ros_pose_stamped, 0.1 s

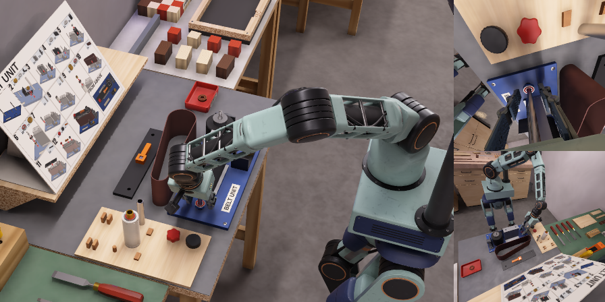R 479 110 33, 1 -42 -91, 100 1 0, 46. Base. Camera 96 1234 1400, 19 -68 -71, -95 -30 3
pose: {position: {x: 0.4787, y: 0.1103, z: 0.0334}, orientation: {x: 0.688, y: 0.692, z: -0.152, w: 0.156}}
gripper: {position: 0.0457}
base: {forward: 0.0000, left: 0.0000, turn_left: 0.000}

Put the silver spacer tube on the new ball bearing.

pose: {position: {x: 0.4784, y: 0.1211, z: 0.0543}, orientation: {x: 0.688, y: 0.693, z: -0.151, w: 0.151}}
base: {forward: -0.0001, left: -0.0001, turn_left: 0.000}
